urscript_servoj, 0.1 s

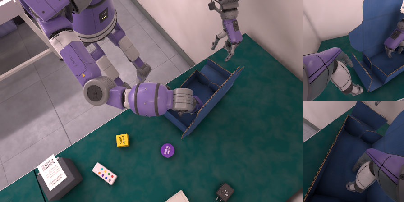R joints 84 17 -56 65 64 -80 -40, 571 -63 25, -7 -30 -95, 23 92 -30, 22, tips 15 21 125, 15 72 125, 6 43 74, -10 40 66. L joints 78 65 -59 105 78 -47 31, 530 209 122, -8 -40 -91, -98 19 0, 42, tips 15 -8 124, 15 -87 126, 6 -44 71, -10 -40 65. Torso joints 424. Base. Camera 709 -308 830, -33 21 -92, 73 68 -10
servoj([1.4589, 0.2920, -0.9739, 1.1332, 1.1134, -1.3960, -0.6927]) # right
rq_move(198) # right
set_thumb([0.015, 0.021, 0.125]) # right
set_index([0.015, 0.072, 0.125]) # right
set_middle([0.006, 0.043, 0.074]) # right
set_ring([-0.010, 0.040, 0.066]) # right
servoj([1.3600, 1.1342, -1.0211, 1.8271, 1.3637, -0.8151, 0.5404]) # left
rq_move(144) # left
set_thumb([0.015, -0.008, 0.124]) # left
set_index([0.015, -0.087, 0.126]) # left
set_middle([0.006, -0.044, 0.071]) # left
set_ring([-0.010, -0.040, 0.065]) # left
set_torso([0.424])
set_base([0.000, 0.000, 0.0000])

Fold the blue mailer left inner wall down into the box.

servoj([1.4543, 0.2788, -0.9856, 1.1036, 1.1041, -1.3856, -0.7020]) # right
rq_move(163) # right
set_index([0.012, 0.098, 0.125]) # right
servoj([1.3430, 1.1679, -1.0083, 1.6955, 1.6769, -0.8123, 0.2168]) # left
rq_move(125) # left
set_thumb([0.015, -0.003, 0.124]) # left
set_index([0.016, -0.091, 0.125]) # left
set_middle([0.006, -0.044, 0.074]) # left
set_base([0.000, 0.000, -0.0005])
